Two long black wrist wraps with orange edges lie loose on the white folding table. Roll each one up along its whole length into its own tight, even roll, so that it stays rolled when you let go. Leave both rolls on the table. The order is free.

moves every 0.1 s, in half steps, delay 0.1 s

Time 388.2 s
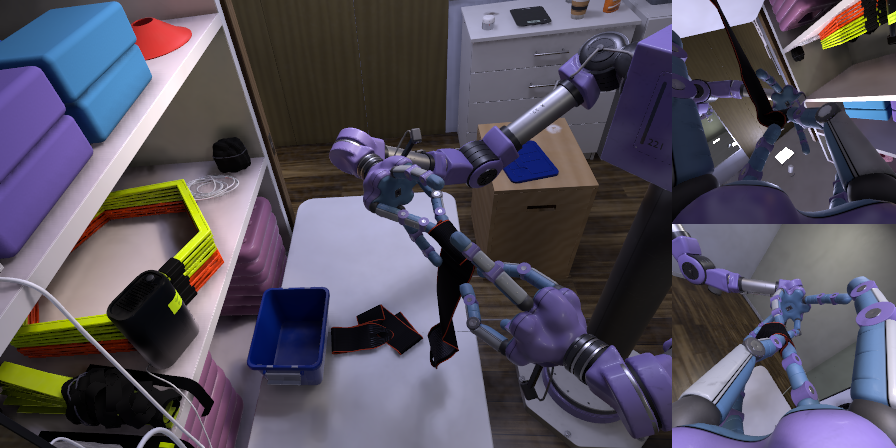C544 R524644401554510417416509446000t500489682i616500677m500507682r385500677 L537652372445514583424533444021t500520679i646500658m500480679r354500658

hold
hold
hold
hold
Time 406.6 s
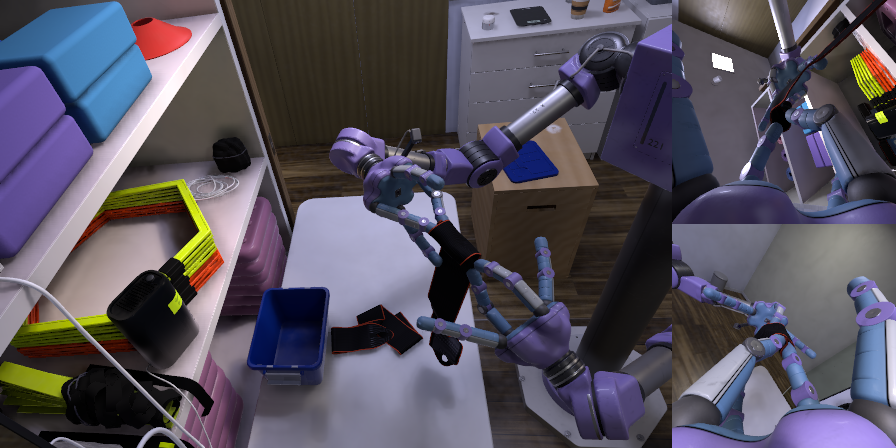C544 R524644401554510417416509446000t500489682i616500677m500507682r385500677 L540657382448466579475594524014t500517679i646500657m500484679r354500658

L482488529
L480488528
L484488525
L488490521
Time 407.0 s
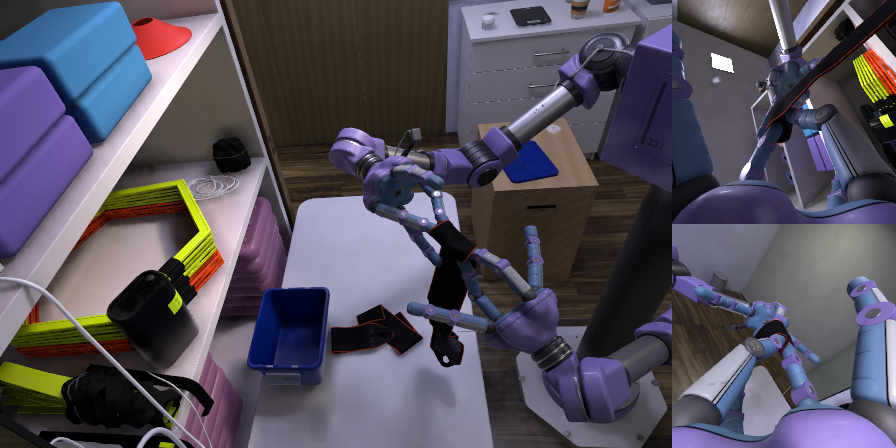C544 R524644401554510417416509446000t500489682i616500677m500507682r385500677 L536654388448466579475594524014t500517679i646500657m500484679r354500658

L489492517
hold
hold
hold
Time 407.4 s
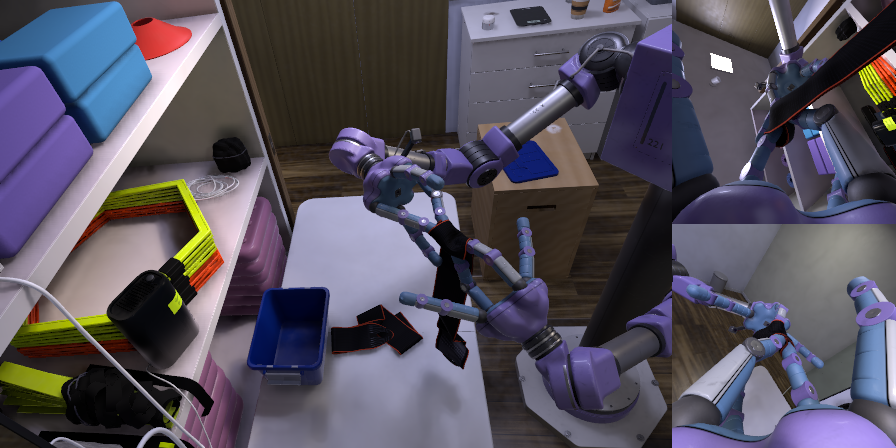C544 R524644401554510417416509446000t500489682i616500677m500507682r385500677 L534653391448466579475594524014t500517679i646500657m500484679r354500658

L500500500
Lm500499500
hold
hold
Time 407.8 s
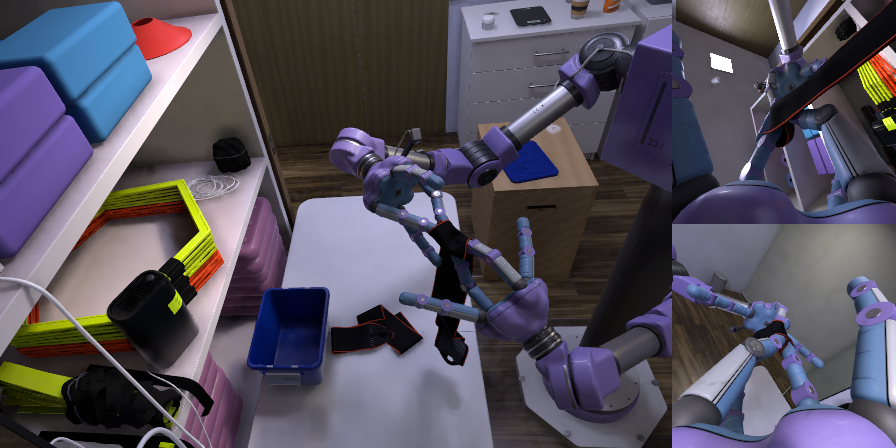C544 R524644401554510417416509446000t500489682i616500677m500507682r385500677 L534653391448466579475594524014t500517679i646500657m500484679r354500658

hold
Lm500499501
hold
hold
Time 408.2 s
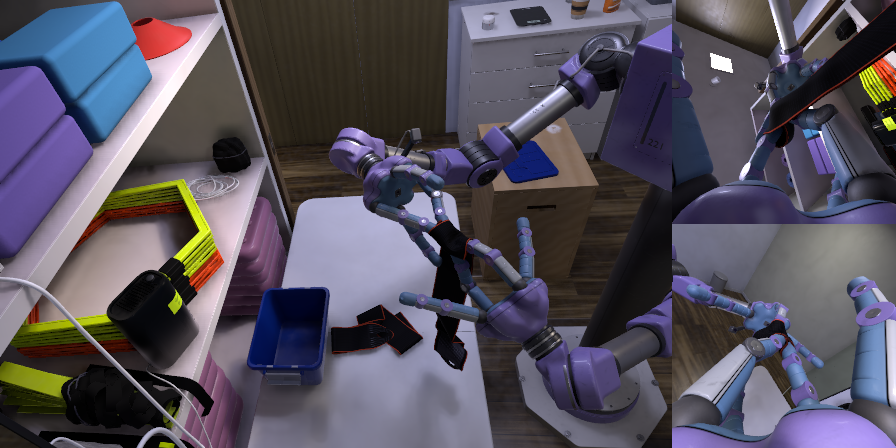C544 R524644401554510417416509446000t500489682i616500677m500507682r385500677 L534653391448466579475594524014t500517679i646500657m500483679r354500658

hold
hold
hold
Lm499500500
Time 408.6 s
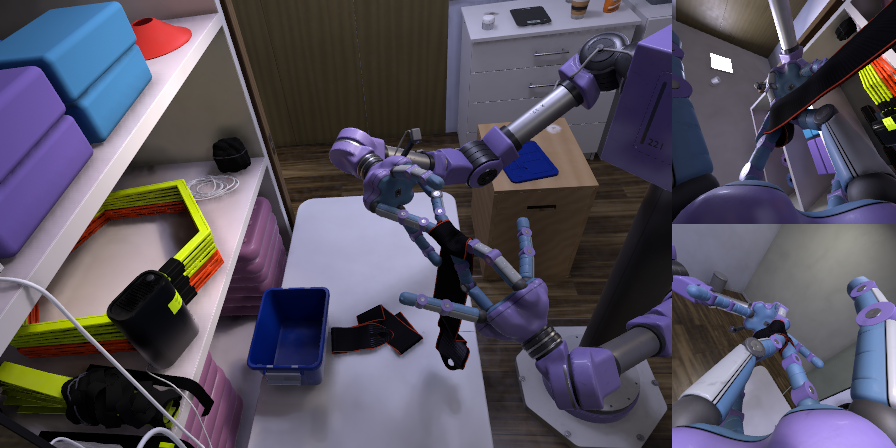C544 R524644401554510417416509446000t500489682i616500677m500507682r385500677 L534653391448466579475594524015t500517679i646500657m500483679r354500658

hold
Lm499501500
hold
hold
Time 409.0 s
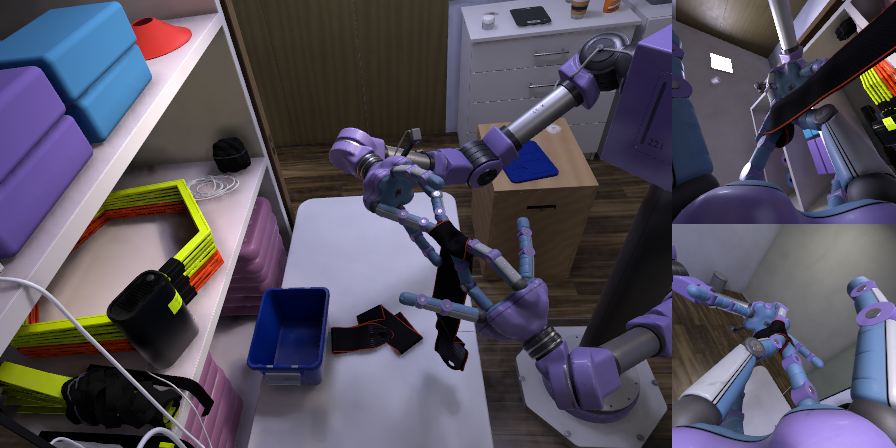C544 R524644401554510417416509446000t500489682i616500677m500507682r385500677 L534653391448466579475594524015t500517679i646500657m500483679r354500658

hold
Lm500500499
hold
Lm501499500
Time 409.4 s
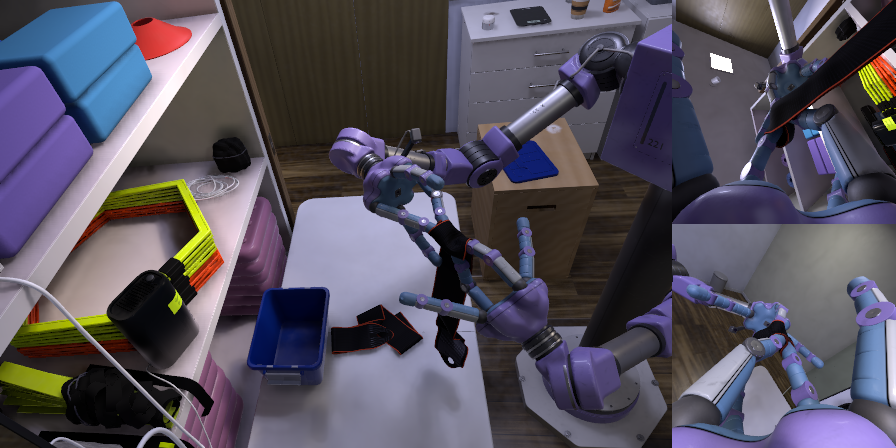C544 R524644401554510417416509446000t500489682i616500677m500507682r385500677 L534653391448466579475594524013t500517679i646500657m499484679r354500658

hold
hold
hold
hold
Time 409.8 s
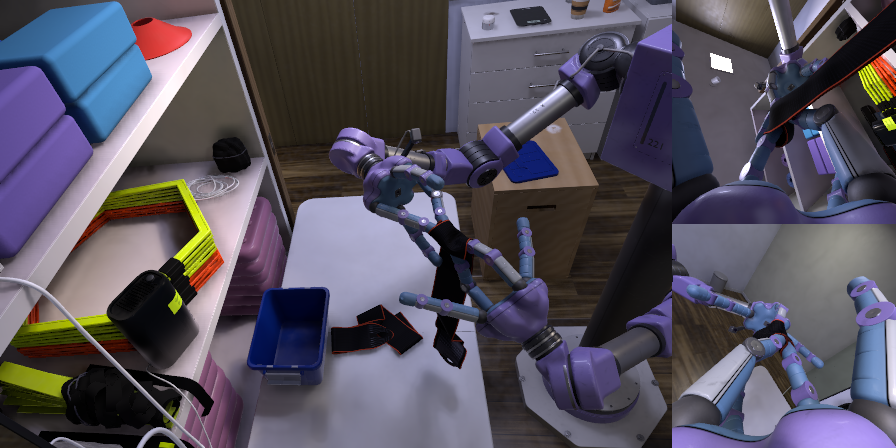C544 R524644401554510417416509446000t500489682i616500677m500507682r385500677 L534653391448466579475594524014t500517679i646500657m500484678r354500658

hold
hold
hold
hold
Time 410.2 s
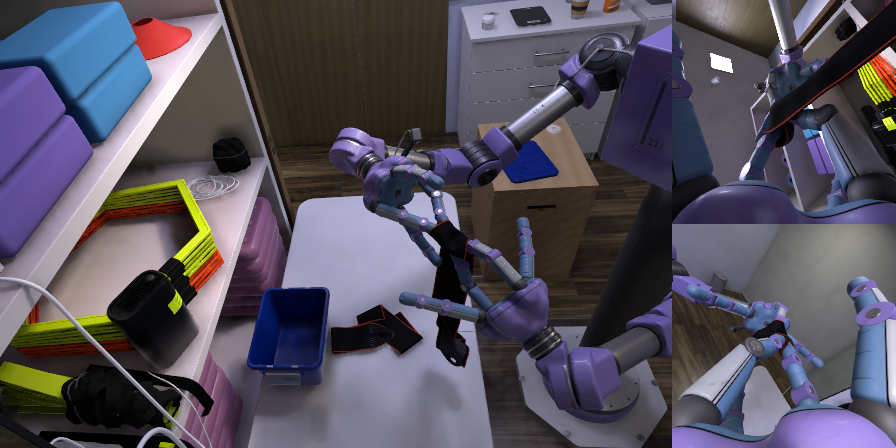C544 R524644401554510417416509446000t500489682i616500677m500507682r385500677 L534653391448466579475594524014t500517679i646500657m500484679r354500658

Lm499499501
hold
hold
hold
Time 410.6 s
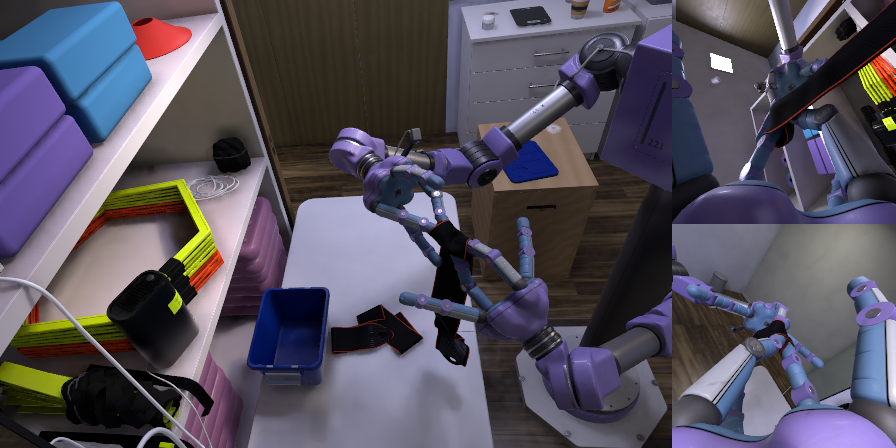C544 R524644401554510417416509446000t500489682i616500677m500507682r385500677 L534653391448466579475594524014t500517679i646500657m500483679r354500658

hold
hold
hold
hold
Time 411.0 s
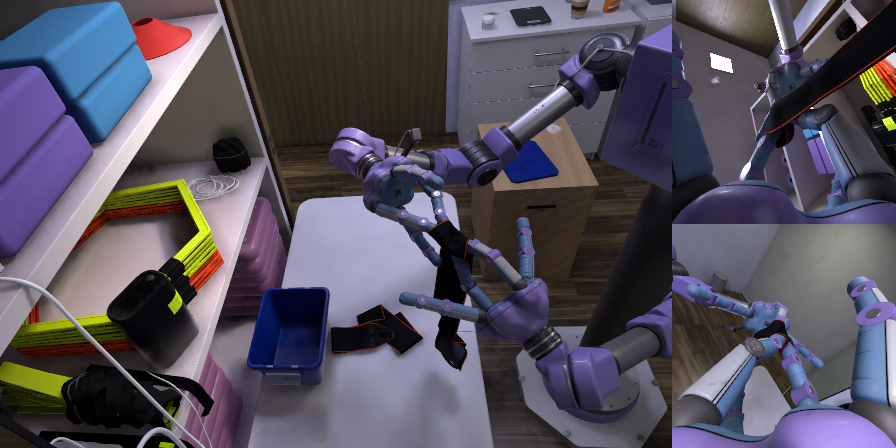C544 R524644401554510417416509446000t500489682i616500677m500507682r385500677 L534653391448466579475594524015t500517679i646500657m500483679r354500658

hold
Lm500500499
hold
hold
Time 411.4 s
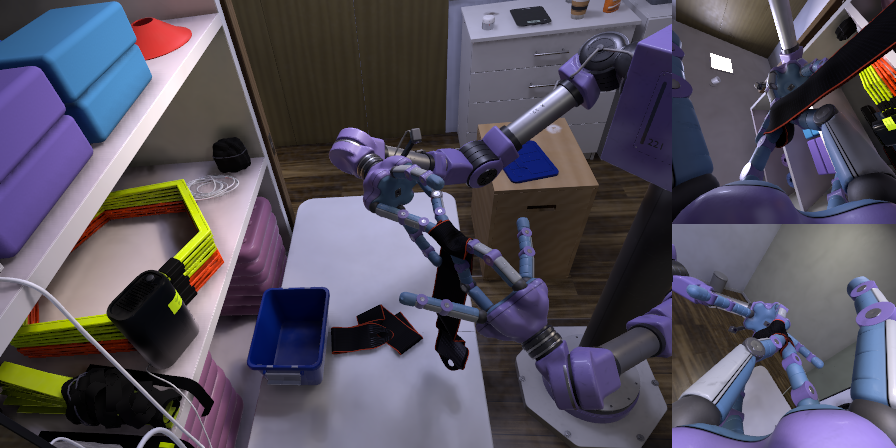C544 R524644401554510417416509446000t500489682i616500677m500507682r385500677 L534653391448466579475594524014t500517679i646500657m500483679r354500658

hold
hold
hold
Lm501500501
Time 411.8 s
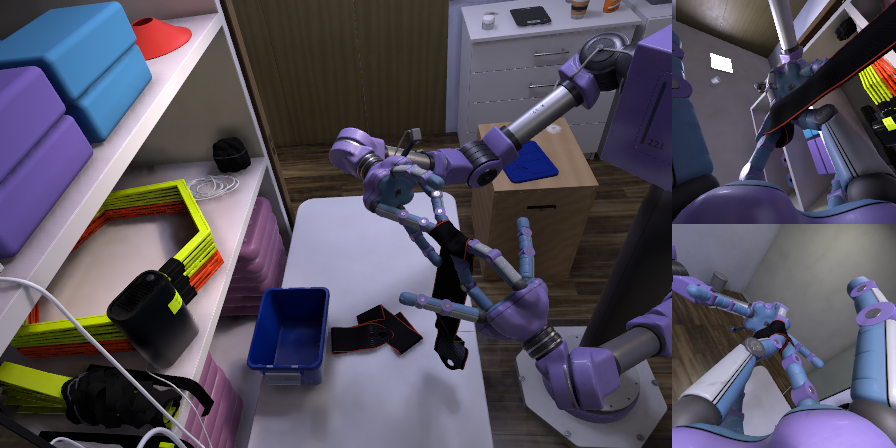C544 R524644401554510417416509446000t500489682i616500677m500507682r385500677 L534653391448466579475594524014t500517679i646500657m500483678r354500658

hold
hold
hold
hold
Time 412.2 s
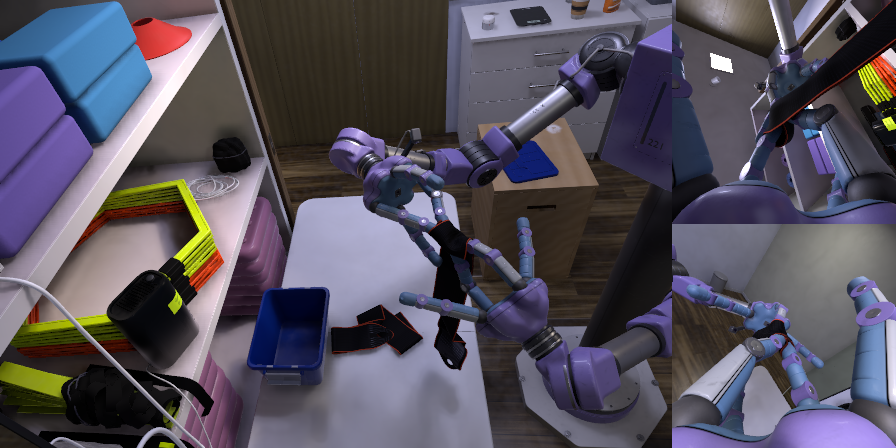C544 R524644401554510417416509446000t500489682i616500677m500507682r385500677 L534653391448466579475594524014t500517679i646500657m501483679r354500658

Lm499500500
hold
hold
hold
